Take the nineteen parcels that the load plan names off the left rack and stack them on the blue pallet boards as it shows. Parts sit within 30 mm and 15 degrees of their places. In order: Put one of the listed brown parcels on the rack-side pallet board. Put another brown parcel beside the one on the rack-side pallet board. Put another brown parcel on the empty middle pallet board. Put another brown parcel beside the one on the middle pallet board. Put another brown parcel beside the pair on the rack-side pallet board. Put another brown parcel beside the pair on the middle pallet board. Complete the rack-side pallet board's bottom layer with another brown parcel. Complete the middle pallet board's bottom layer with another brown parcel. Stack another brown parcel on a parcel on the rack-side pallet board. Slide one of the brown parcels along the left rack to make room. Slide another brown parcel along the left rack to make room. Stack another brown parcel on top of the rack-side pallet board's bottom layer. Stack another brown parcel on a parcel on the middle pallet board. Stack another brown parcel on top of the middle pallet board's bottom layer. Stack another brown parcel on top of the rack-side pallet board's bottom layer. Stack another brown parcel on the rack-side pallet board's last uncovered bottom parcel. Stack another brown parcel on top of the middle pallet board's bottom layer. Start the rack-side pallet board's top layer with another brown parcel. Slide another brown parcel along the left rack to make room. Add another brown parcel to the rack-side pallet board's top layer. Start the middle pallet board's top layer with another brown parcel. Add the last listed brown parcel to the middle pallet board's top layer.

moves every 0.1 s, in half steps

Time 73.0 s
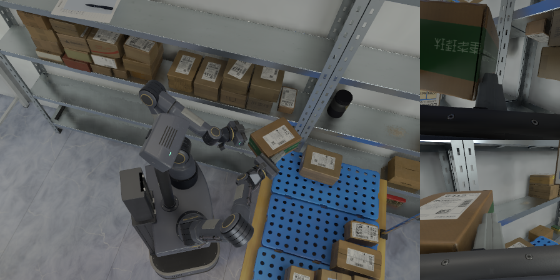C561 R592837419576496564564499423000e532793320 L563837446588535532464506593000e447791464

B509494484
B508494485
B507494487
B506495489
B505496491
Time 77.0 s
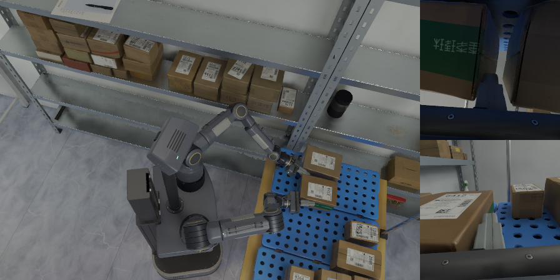C561 R650927389600496492492498400000e578865349 L648927429584534459542506591000e544862489

R495512518 L496512473
R495506518 L495506472
R495502518 L495504472
hold
hold
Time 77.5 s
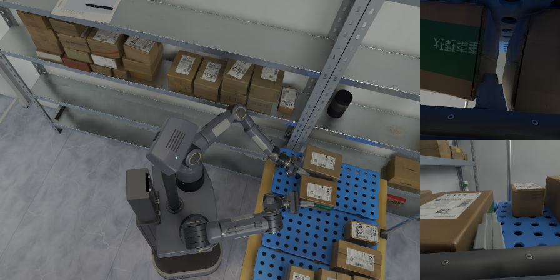C561 R650928389600495492492499400000e578868350 L648928429585533459542506591000e544865489

R496498509 L497500479
R494498501 L499500487499506502500
R495496494500496500500 L499498497
R495494487 L495496504
L472490512
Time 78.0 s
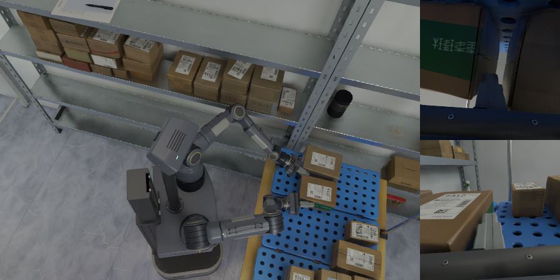C561 R649928388600495494494499400000e578867348 L647928430584534456544507590000e542868491

R497496491 L444484518
L430482520
R498498499 L429482519
R503496509 L442480514
R505496521 L457478509
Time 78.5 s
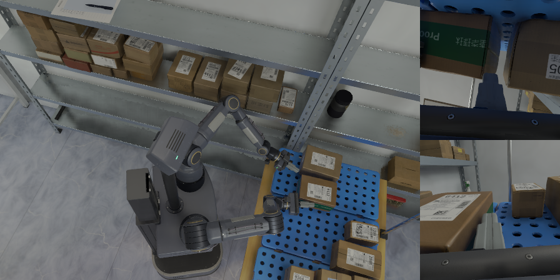C561 R650928389600495494494499400000e579867348 L632924435584533456544507590000e534858498

R508494527 L464476507
R508494530 L464480507
R507492532 L461478507
R506494531 L464478507
R499496512 L478486504
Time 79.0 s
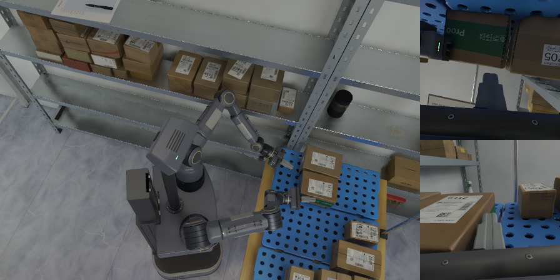C561 R652927395600495494493499400000e578868352 L623919437583534456544507590000e527850501

R489496498 L491494499
R458492498 L496498499
R427488511 L491498499
R410486518e495484518 L490498500
R409486520e493484524 L490498500e499500502
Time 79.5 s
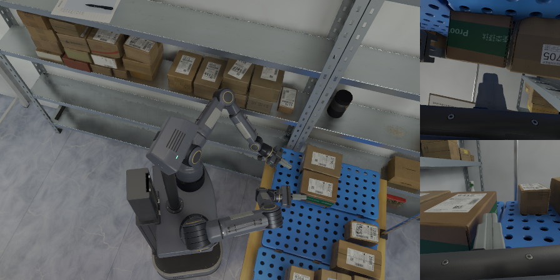C561 R639925397600495494494499400000e577865353 L622919438583534456544507589000e526849502

R410484518502500501500 L490496500e495500504
R417480516501500506500 L488492499
R432464507504500515500 L490478500
R447454503508500527500 L487468501501498498500
R455448498509500533500 L487462501
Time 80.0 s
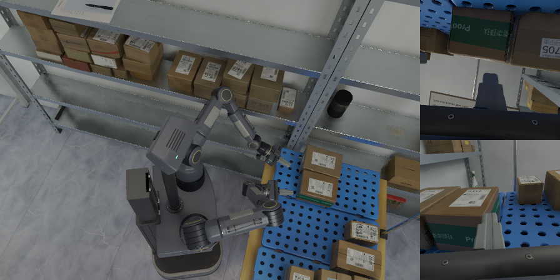C561 R619917401599510495495502400000e577857354 L619914438584533457543507590000e524846503

R455448498509498533500 L487460501501498498500
R455448498509498533500 L486460503500498500500
R457452499509500533500 L487462501500498500500
R471468500505500521500 L491476499
R487486498
